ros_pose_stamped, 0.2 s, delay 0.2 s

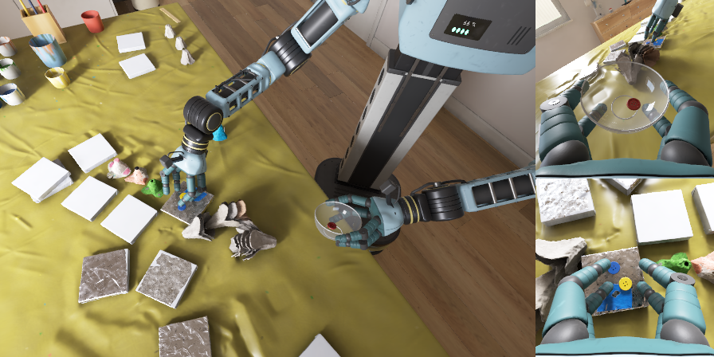R 470 -579 793, 55 -21 -81, -35 -94 1, 36, tips 19 -26 133, 19 26 132, -19 26 132, -19 -25 132. L 473 -182 854, 36 -88 -30, -90 -25 -36, 92, tips 19 54 132, 19 -55 132, -19 -34 132, -19 34 132. Camera 754 -287 1426, -52 -11 -84, -26 96 3
right_pose: {position: {x: 0.4700, y: -0.5792, z: 0.7929}, orientation: {x: 0.936, y: -0.171, z: 0.303, w: 0.058}}
right_gripper: {position: 0.0361}
right_thumb: {thumb_x: 0.0186, thumb_y: -0.0258, thumb_z: 0.1325}
right_index: {index_x: 0.0186, index_y: 0.0265, index_z: 0.1319}
right_middle: {middle_x: -0.0186, middle_y: 0.0259, middle_z: 0.1321}
right_ring: {ring_x: -0.0186, ring_y: -0.0250, ring_z: 0.1322}
left_pose: {position: {x: 0.4732, y: -0.1818, z: 0.8541}, orientation: {x: 0.570, y: -0.568, z: 0.546, w: 0.231}}
left_gripper: {position: 0.0925}
left_thumb: {thumb_x: 0.0192, thumb_y: 0.0541, thumb_z: 0.1316}
left_index: {index_x: 0.0186, index_y: -0.0546, index_z: 0.1320}
left_middle: {middle_x: -0.0186, middle_y: -0.0339, middle_z: 0.1316}
left_ring: {ring_x: -0.0186, ring_y: 0.0337, ring_z: 0.1317}

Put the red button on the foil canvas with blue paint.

right_pose: {position: {x: 0.4696, y: -0.5629, z: 0.8515}, orientation: {x: 0.932, y: -0.188, z: 0.304, w: 0.059}}
right_gripper: {position: 0.0604}
right_thumb: {thumb_x: 0.0186, thumb_y: -0.0383, thumb_z: 0.1311}
right_index: {index_x: 0.0186, index_y: 0.0384, index_z: 0.1314}
right_middle: {middle_x: -0.0186, middle_y: 0.0383, middle_z: 0.1313}
right_ring: {ring_x: -0.0186, ring_y: -0.0380, ring_z: 0.1313}
left_pose: {position: {x: 0.4727, y: -0.1717, z: 0.8508}, orientation: {x: 0.648, y: -0.538, z: 0.482, w: 0.242}}
left_gripper: {position: 0.0776}
left_thumb: {thumb_x: 0.0183, thumb_y: 0.0450, thumb_z: 0.1333}
left_index: {index_x: 0.0176, index_y: -0.0391, index_z: 0.1340}
left_middle: {middle_x: -0.0196, middle_y: -0.0200, middle_z: 0.1289}
left_ring: {ring_x: -0.0196, ring_y: 0.0193, ring_z: 0.1290}
